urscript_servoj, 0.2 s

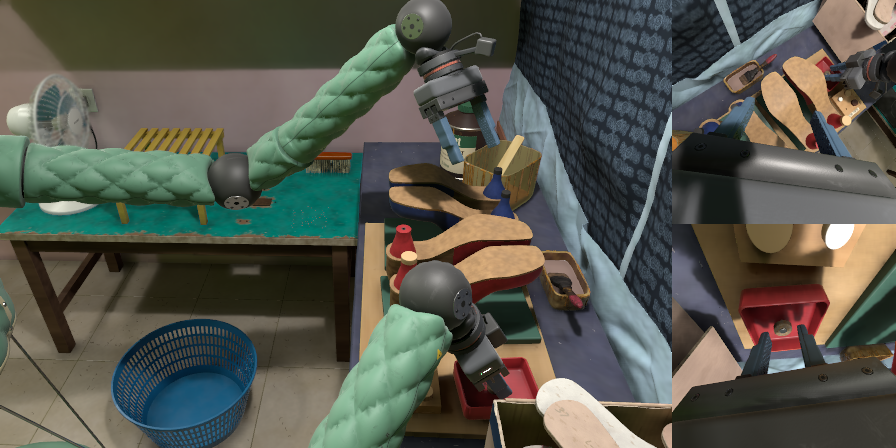R joints 55 42 -40 99 47 -92 35, 914 -328 50, 50 0 -86, 1 100 0, 36. L joints 74 2 -26 70 55 -102 158, 980 -68 284, 25 -55 -80, -91 -41 0, 77. Torso joints 444. Base. Camera 574 -813 699, 19 81 -56, 97 -25 -3
servoj([0.9652, 0.7374, -0.6934, 1.7276, 0.8222, -1.6083, 0.6175]) # right
rq_move(171) # right
servoj([1.2853, 0.0270, -0.4460, 1.2282, 0.9640, -1.7797, 2.7546]) # left
rq_move(76) # left
set_torso([0.444])
set_base([0.000, 0.000, 0.0000])

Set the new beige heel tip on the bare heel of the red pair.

servoj([0.9617, 0.7545, -0.6770, 1.8103, 0.8132, -1.6864, 0.7196]) # right
rq_move(178) # right
servoj([1.2852, 0.0272, -0.4459, 1.2293, 0.9640, -1.7800, 2.7551]) # left
set_base([0.000, 0.000, -0.0003])
